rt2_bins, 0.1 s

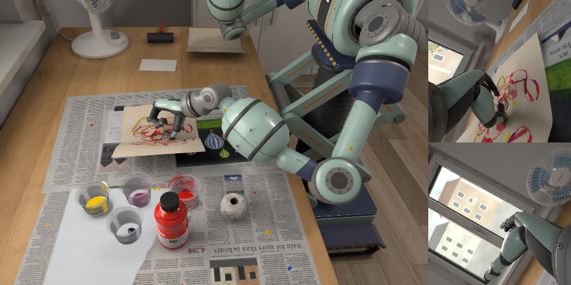R 573 21 1134, 54 82 17, 83 -55 5, 96, tips 15 -12 123, 21 106 124, 4 106 125, -13 107 122. L 583 210 764, 45 18 -88, -64 75 -18, 10, tips 18 -29 107, 18 -65 108, 6 -43 74, -10 -40 66. Camera 506 858 1358, -8 -71 -70, -100 8 3

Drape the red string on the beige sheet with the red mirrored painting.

0 128 128 128 128 128 128 0 128 128 128 128 128 128 128 128 128 128 128 128 127 128 135 128 128 128 208 128 128 128 128 128 128 128 128 128 128 128 128
